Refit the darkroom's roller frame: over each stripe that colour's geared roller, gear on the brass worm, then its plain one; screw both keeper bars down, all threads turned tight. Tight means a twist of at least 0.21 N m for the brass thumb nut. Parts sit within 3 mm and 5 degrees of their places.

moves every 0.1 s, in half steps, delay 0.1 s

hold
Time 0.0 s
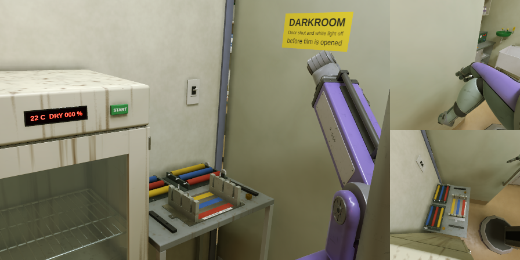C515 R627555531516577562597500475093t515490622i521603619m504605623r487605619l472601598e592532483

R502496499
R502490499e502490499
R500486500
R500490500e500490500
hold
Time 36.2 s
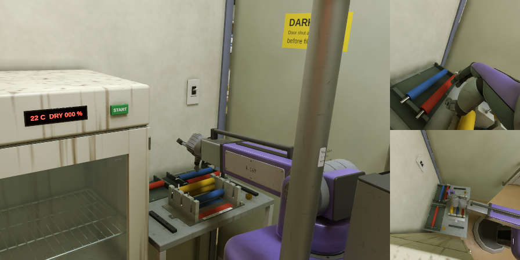C515 R511641600487592537556476579036t515522622i524573623m506574623r492531578l482532570e515598534

R496506560505432477500
R497504551502442482500
R497502544501450484500
R496500540500454486500
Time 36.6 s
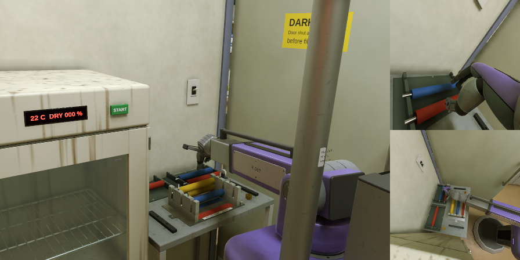C515 R509642612487594532508469595036t515522622i524573623m506574623r492531578l482532570e526601546

R497502537499458488500
R498502536497458490500
R498502536496458488500
R498504538495456486500
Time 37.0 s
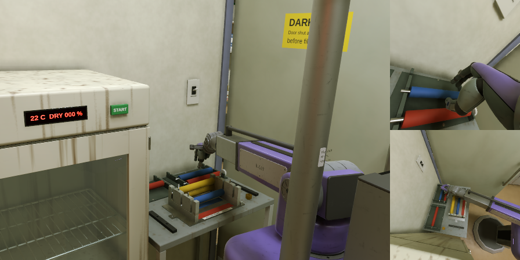C515 R508643619487596526478472593036t515522622i524573623m506574623r492531578l482532570e532600557

R497512537494454487500
R497520534492450489500
R499526523492452489500
R499524513493460490500
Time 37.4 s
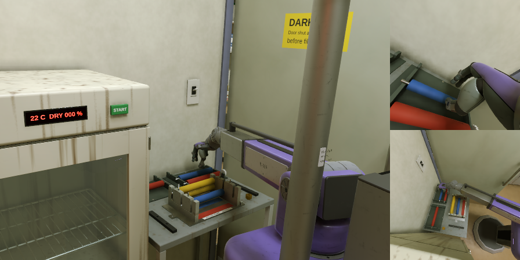C515 R508646625488598518451478584036t515522622i524573623m506574623r492531578l482532570e536600568

R501516504495476493500
R502506499499490498500
R503500498
hold
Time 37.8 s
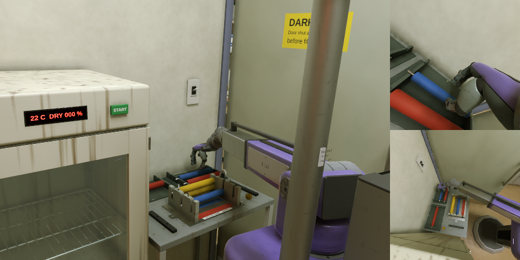C515 R508649626490598514438482577036t515522622i524573623m506574623r492531578l482532570e538601576

hold
R498516501498500501500
R495534503
R495546506
R496544505
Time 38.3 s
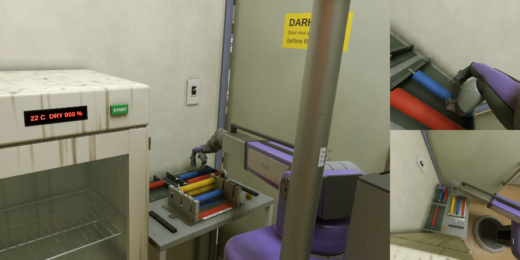C515 R507654627489598513438483577036t515522622i524573623m506574623r492531578l482532570e538606577

R498538504
R498528501
R498512501
hold
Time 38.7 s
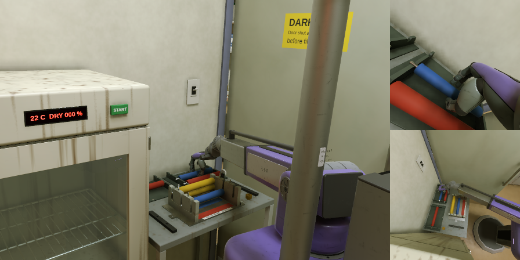C515 R506661628489598513438483577036t515522622i524573623m506574623r492531578l482532570e537611578

hold
hold
Rt500503500i500495500m500497500
Rt500505500i500493500m500495500
Ri500493500m500495500
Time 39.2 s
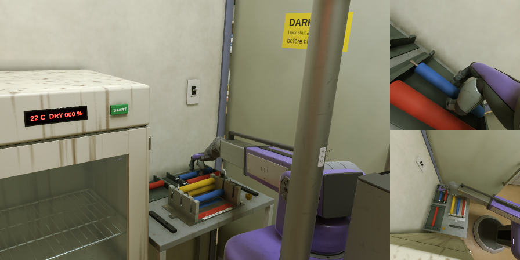C515 R506661628489598514438483577031t515524622i524569623m506571623r492531578l482532570e537612578

Rt500504500i500493499m500495500
R502498499t500499500i500493499m500495500
Ri500498500m500495500
Ri499500500m500495500
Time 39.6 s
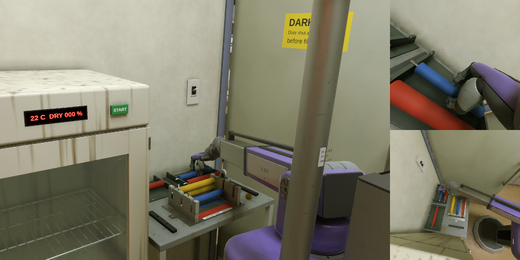C515 R506661628489598514438483577026t515524622i524564623m506565623r492531578l482532570e537612578

Rm500495500
Rt500506499i499497499m500498499
Rt501515496i499493498m500495497r500499496l501499498
Rt502522493i499489497m500491495l501499496
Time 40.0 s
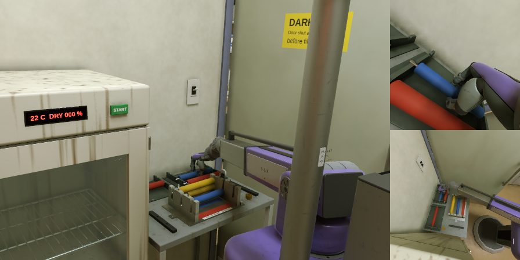C515 R506661628489598513438483577024t515524622i523563623m506563623r492531578l482532570e537612578

Rt502522493m499490496r500499496l502499496
R502484499r500499496l502500496
R502462499i498490498r500499496l502500496
R503444488505500504500r500499496l501499496
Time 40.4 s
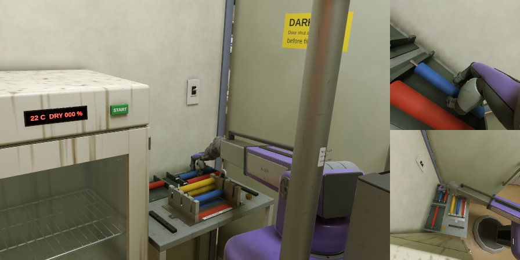C515 R506660628489598513438483577022t515526622i524563623m506563623r492530573l483531565e537612578

R508434470514500512500r500499496l501499496
R514436444520500518500r500499496l500499496
R518438418523500518500r500499496
R519438403518500514500m500491496r500499496l500500498
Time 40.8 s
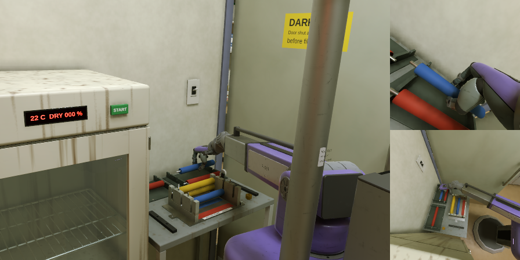C515 R507648621481596523440471575022t515525622i523562623m505563623r492529569l484530559e541605569

R520436397511500509500r500500496
R520438400
R518440404r500500497l500501499
R516446412500500503500
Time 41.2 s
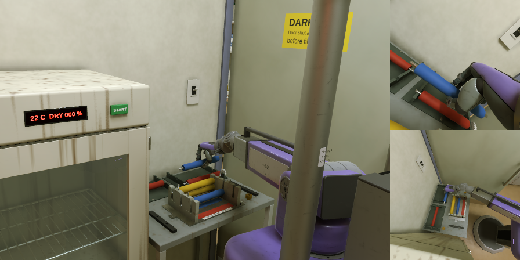C515 R511635599476592530442462572022t515525622i523562623m506562622r492528565l483530557e547596542

R513454429
R511468453501500502500
R505486479
R503496493
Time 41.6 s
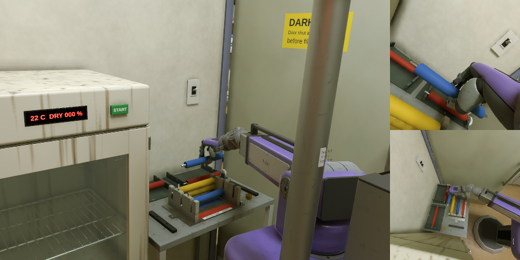C515 R513629589475592531443461572022t515525622i523562623m506562622r492528564l483531556e550591532

hold
hold
B499500500
B492504500
B478511500
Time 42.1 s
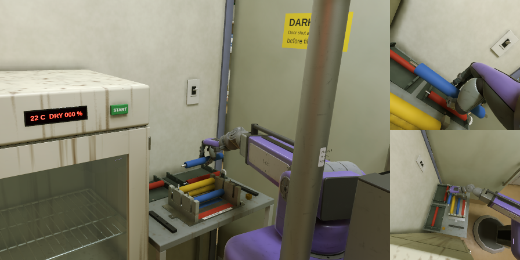C515 R513629589475592530443461572022t515525622i523562623m506562622r492528564l483531556e550591531

B464518500
B454523500
B452524500
B457521500
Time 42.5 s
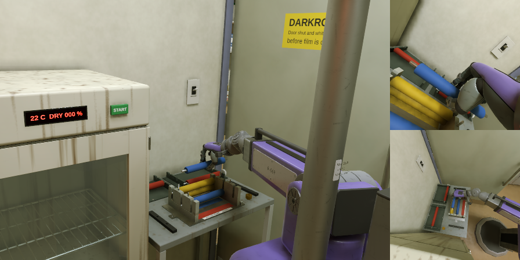C515 R514628568475592531443461572022t515525622i523562623m506562622r492528564l483531556e550591511

B469515500
B484508500
hold
hold
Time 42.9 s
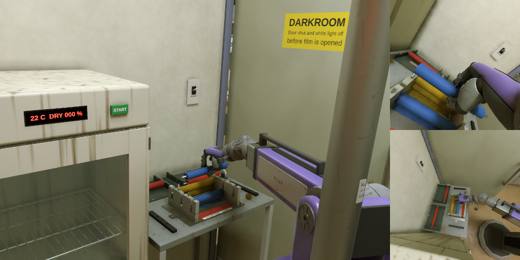C515 R514628559475592531443460572022t515525622i523562623m506562622r492528564l483531556e551591502

hold
R500496497
hold
hold
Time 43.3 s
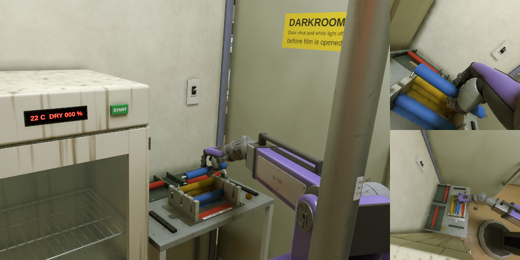C515 R514629560475592530443461572022t515525622i523562623m506562622r492528564l483531556e550591502

hold
R502522499498498501500
R504546499
R504562499498496504500
R503556500498496504500
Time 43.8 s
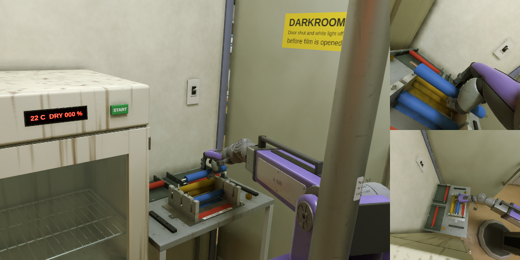C515 R514633560475592530442461572022t515525622i523562623m506562622r492528564l483531556e551595503

R502546499
R502538499
R502532499
R502532499
